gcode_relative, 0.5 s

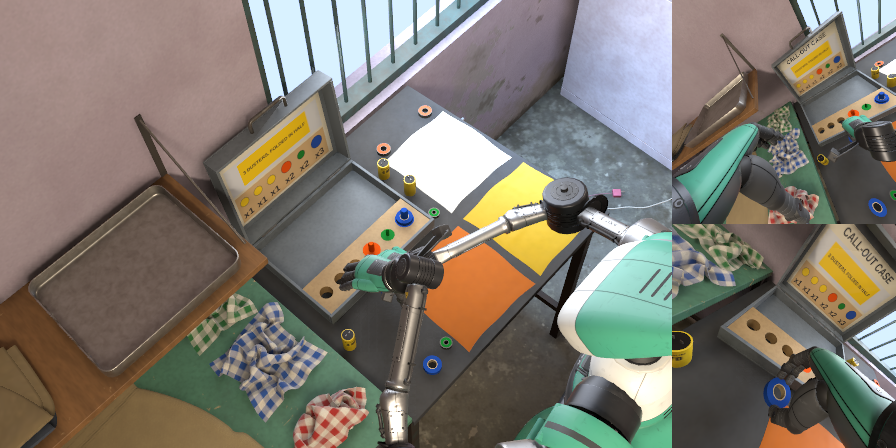R 616 -33 74, 0 0 -100, 99 -14 0, 37, tips 15 20 124, 23 72 125, 6 71 125, -10 42 56, -22 42 51. L 512 124 395, 0 0 -100, -100 0 0, 96, tips 15 12 123, 21 -106 124, 4 -106 125, -13 -107 122, -28 -104 102. Base. Camera 37 689 1751, 39 -39 -83, -80 -59 -10

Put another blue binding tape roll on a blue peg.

T1 G91 G1 X35.3 Y-77.0 Z30.0 A0.0 B0.0 C0.0 S21.7
